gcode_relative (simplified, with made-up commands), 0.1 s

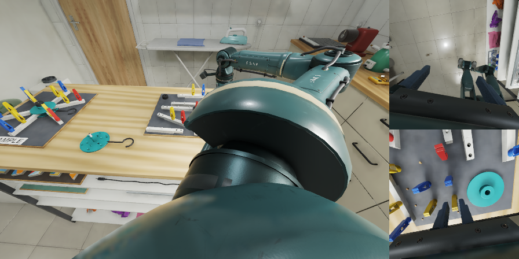R 199 -631 62, 0 -1 -100, 37 -93 1, 24. L 292 319 165, 0 0 -100, 0 -100 0, 110. Base. Head -65 45. Camera 64 -74 458, 30 -64 -70, -90 -43 0

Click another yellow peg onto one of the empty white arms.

T1 G91 G1 X0.0 Y0.0 Z0.0 A0.1 B-0.2 C0.0 S24.3
